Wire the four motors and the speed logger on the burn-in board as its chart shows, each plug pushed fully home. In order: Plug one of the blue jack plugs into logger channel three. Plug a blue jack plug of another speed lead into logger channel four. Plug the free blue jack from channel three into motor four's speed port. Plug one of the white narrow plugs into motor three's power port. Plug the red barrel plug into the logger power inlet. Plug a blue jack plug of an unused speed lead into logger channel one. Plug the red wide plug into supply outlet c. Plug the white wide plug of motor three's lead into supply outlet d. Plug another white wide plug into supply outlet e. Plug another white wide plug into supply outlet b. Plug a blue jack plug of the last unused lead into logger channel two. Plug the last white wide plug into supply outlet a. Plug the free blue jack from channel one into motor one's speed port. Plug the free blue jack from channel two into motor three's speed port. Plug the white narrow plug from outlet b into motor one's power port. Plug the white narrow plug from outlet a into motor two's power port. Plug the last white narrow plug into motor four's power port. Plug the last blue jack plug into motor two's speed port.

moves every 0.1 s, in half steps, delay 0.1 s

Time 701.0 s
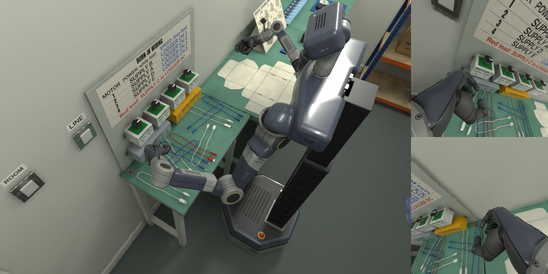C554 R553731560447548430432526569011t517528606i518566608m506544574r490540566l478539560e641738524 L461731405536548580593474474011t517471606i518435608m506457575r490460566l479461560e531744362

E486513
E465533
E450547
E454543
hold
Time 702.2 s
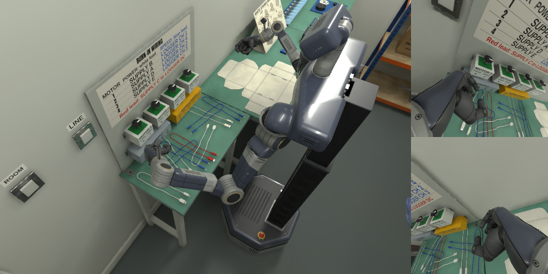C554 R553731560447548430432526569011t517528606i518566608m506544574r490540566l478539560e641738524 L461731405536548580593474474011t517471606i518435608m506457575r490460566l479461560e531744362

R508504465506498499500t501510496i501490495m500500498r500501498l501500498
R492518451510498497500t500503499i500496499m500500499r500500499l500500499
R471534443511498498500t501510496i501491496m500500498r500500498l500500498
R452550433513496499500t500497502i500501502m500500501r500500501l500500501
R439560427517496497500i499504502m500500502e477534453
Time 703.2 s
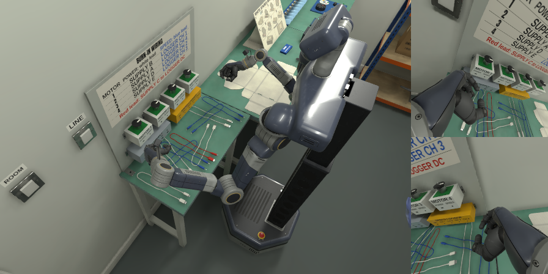C554 R530756528454567441430513570006t518532606i518562608m506543574r490540566l479539560e633752502 L461731405536548580593474474011t517471606i518435608m506457575r490460566l479461560e531745362

R437562421518498494500
R437562421518498494500
R439564420519498496500
R442564420519500496500
R444564419518500494500e478498510
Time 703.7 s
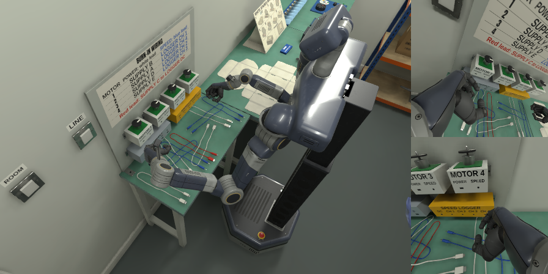C554 R512774507459578453428504569006t518532606i518562608m506543574r490540566l479539560e625756491 L461731405536548580593474474011t517471606i518435608m506457575r490460566l479461560e531745362

R445564418516500495500e471494529
R446564420514502496500e459494533
R451560429512502497500e450494529
R460552440511500498500e447492524
R469544455509502499500
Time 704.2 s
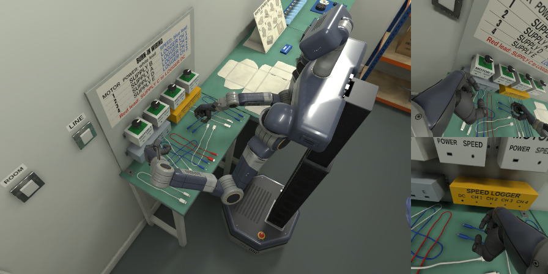C554 R496793484463586464427497569006t518532606i518562608m506543574r490540566l479539560e613755498 L461731405536548580593474474011t517471606i518435608m506457575r490460566l479461560e531745362

R478538471506502499500
R489528481504500500500
R496518493504500500500
R501510497
hold
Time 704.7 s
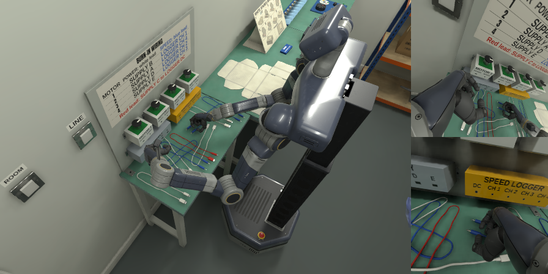C554 R493800479464588469428495569006t518532606i518562608m506543574r490540566l479539560e607754499 L461731405536548580593474474011t517471606i518435608m506457575r490460566l479461560e531745362

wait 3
R502500503
hold
R504498502
hold
hold
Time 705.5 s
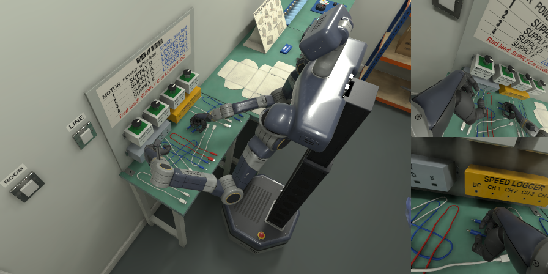C554 R493800479464588469428495569006t518532606i518562608m506543574r490540566l479539560e607754499 L461731405536548580593474474011t517471606i518435608m506457575r490460566l479461560e531745362

hold
R498502501502500503500
R494506501505498504500
R494506501505496504500
R496504500503498505500
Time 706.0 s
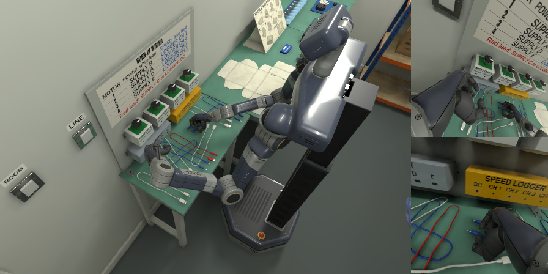C554 R492801479462588470427492568006t518532606i518562608m506543574r490540566l479539560e607754499 L461731405536548580593474474011t517471606i518435608m506457575r490460566l479461560e531745362

R498510501
R503516501
R503516501
R503512501
hold
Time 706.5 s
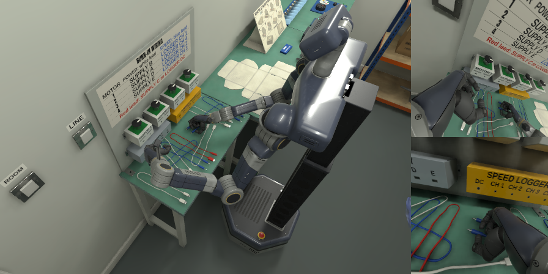C554 R491804479461587471427489567006t518532606i518562607m506543574r490540566l479539560e606754498 L461731405536548580593474474011t517471606i518435608m506457575r490460566l479461560e531745362

R503506501
Ri499501501
hold
Rt500503501i500497501
Rt499504501i500496501
Rt500504500i501495500
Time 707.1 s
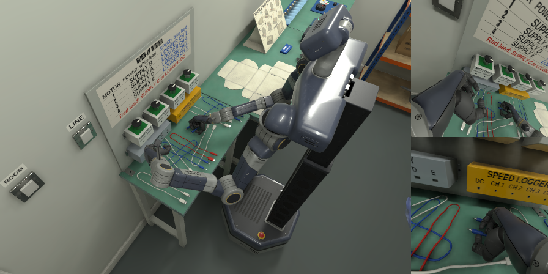C554 R491805479460587471427489567004t518533606i518560608m506543574r490540566l479539560e606754498 L461731405536548580593474474011t517471606i518435608m506457575r490460566l479461560e531745362

Ri501494500
Rt499503500i500495499
Rt499500499i500498498
Rt500506497i501494496m500500497r500500497l500500498
Rt500511494i502490493l501500497
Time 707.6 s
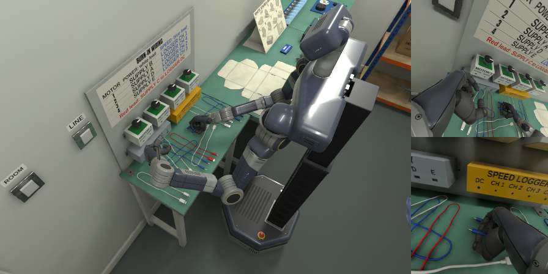C554 R491805479461587471427490568000t518534605i519556608m506543574r490540566l478539560e606754498 L461731405536548580593474474011t517471606i518435608m506457575r490460566l479461560e531745362

Ri502490494m500500497r500500497
R502498503501500502500t501513494i503488493m500500497r500500497l501501497
R502492503m500500497r500500497
R503486501t500511495i502489494m500500497r500500497l500500498
R503480498t500507497i501493496m500500497r500500497l500500498
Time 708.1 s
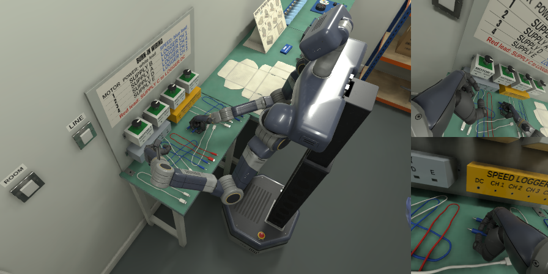C554 R491804480460587471427489568000t518535606i519556608m506544569r490540561l479540555e607754498 L461731405536548580593474474011t517471606i518435608m506457575r490460566l479461560e531745362

R503476498t500505498i500494497m500500497l500500498
R503472501500502500500m500500497r500501497l500501498
R505464504500508500500m500500497l500501498e497498506
R506458510497516499500t501506497m500501498
R511456519495528499500r499501499l500501499
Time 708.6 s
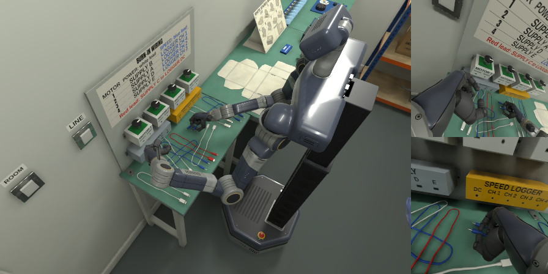C554 R491796480459587473430489571000t518535606i519555608m506544564r490541557l478541552e607754498 L461731405536548580593474474011t517471606i518435608m506457575r490460566l479461560e531745362

R517458525495540499500
R523466531493548500500m500501499r500502499
R525474534493552500500t501508496i502493496
R525480534492556498500t501509495i502491495
R524482532492556498500t501510495i502490494
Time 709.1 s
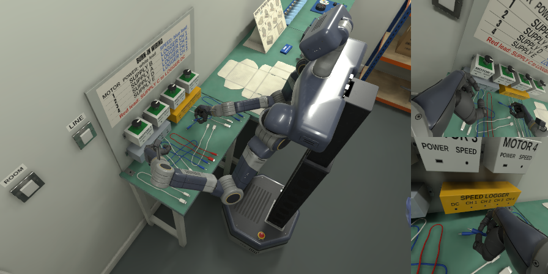C554 R495787487452586484460495592000t518535606i519555608m506545563r490543556l478542551e606755495 L461731405536548580593474474011t517471606i518435608m506457575r490460566l479461560e531745362

R524484530493556500500t501512494i501489493e459488505
R524486530492556498500t502513493i502488492
R525486531492556498500
R525486534490556499500
R517488534490550499500
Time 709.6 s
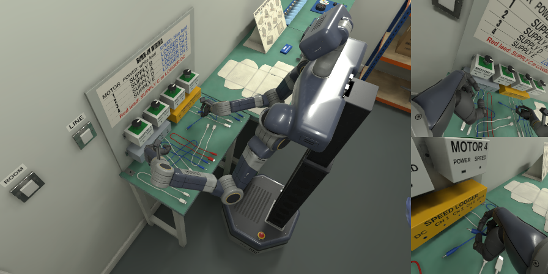C554 R502783498450586506519504598000t518536606i519555608m506545563r490543556l478542551e594751495 L461731405536548580593474474011t517471606i518435608m506457575r490460566l479461560e531745362

R511494535492542498500t501511494i502490494
R499502533495532499500t501510495i502491495
R488510530497524499500t501506497i501495497
R485510522497514499500
R488508512497506499500
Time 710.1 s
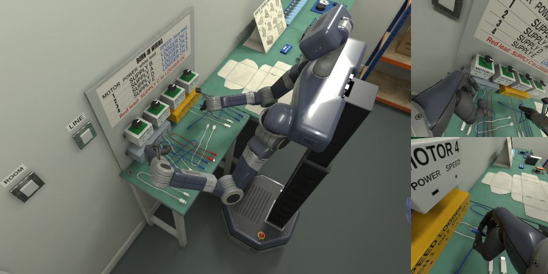C554 R502783507455587517550509586000t518535606i519555608m506545562r490543556l478542551e585747495 L461731405536548580593474474011t517471606i518435608m506457575r490460566l479461560e531745362

R496504505
hold
R503498501501500502500
hold
hold
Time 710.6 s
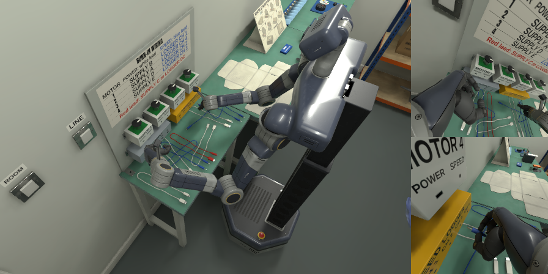C554 R501784508455587517551510585000t518535606i519555608m506545562r490543556l478542551e584747495 L461731405536548580593474474011t517471606i518435608m506457575r490460566l479461560e531745362

R499500505498498497500
R492502510496494493500
R490502511495494491500
R491500512494494494500
R492498510496496498500
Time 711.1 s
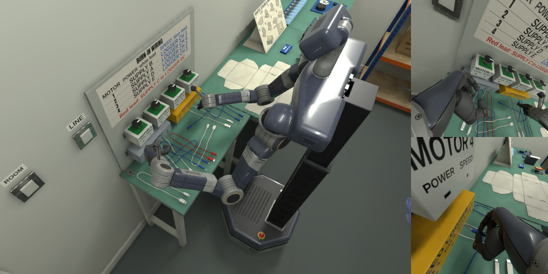C554 R499785509458590514549509586000t518535606i519555608m506545562r490543556l478542551e582746496 L461731405536548580593474474011t517471606i518435608m506457575r490460566l479461560e531745362

R496500505
R498500504
R498498504
R498498504
hold
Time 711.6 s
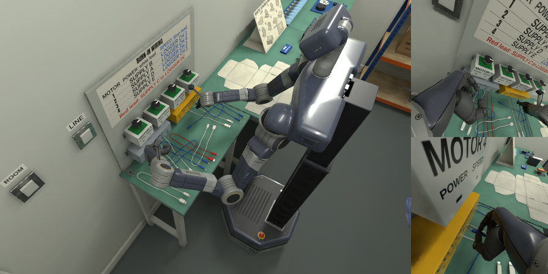C554 R497785511459591512548510587000t519535606i519555608m506545562r490543556l478542551e581745497 L461731405536548580593474474011t517471606i518435608m506457575r490460566l479461560e531745362

R498498501
R498498501
hold
R501500502
hold
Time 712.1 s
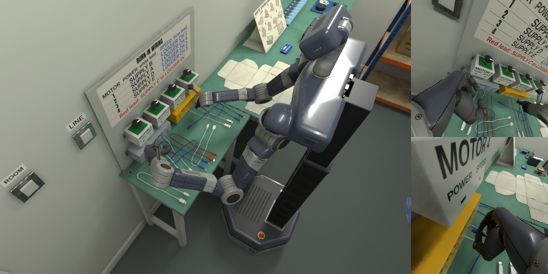C554 R496785511459590512548510587000t519535606i519555608m506545562r490543556l478542551e580744497 L461731405536548580593474474011t517471606i518435608m506457575r490460566l479461560e531745362

hold
R501498502502500503500t500507496i501494497
R499496503504500507500t501510494i502490495m500500501
R498494504506502510500t501511494i502490494
R495492503506502510500t502513492i503487492
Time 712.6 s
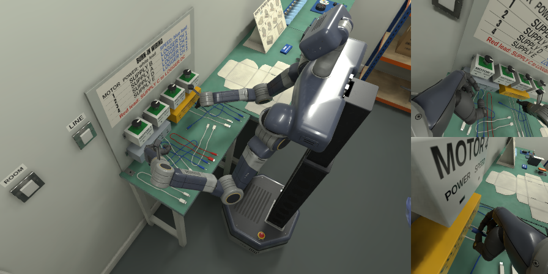C554 R496785511457589513548510587000t518536606i519556608m506545563r490543556l478542551e580744497 L461731405536548580593474474011t517471606i518435608m506457575r490460566l479461560e531745362

R491494505504500507500t502515491i503485490
R490496506t503518489i504483488m500500499
R490498506t503520487i504481486e489490509
R488496507t504522485i505479484
R486496508t504523484i505478483
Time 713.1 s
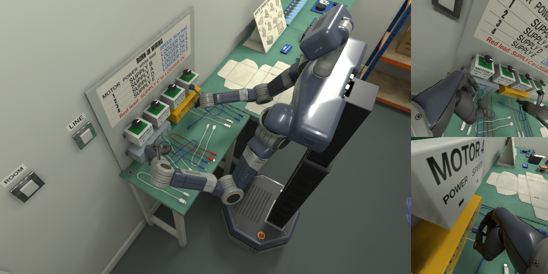C554 R494784512453587516548509587000t517536606i519556608m506545562r490543556l478542551e580744497 L461731405536548580593474474011t517471606i518435608m506457575r490460566l479461560e531744362

R484496509
Rt505522485
hold
hold
R489492504500500504500
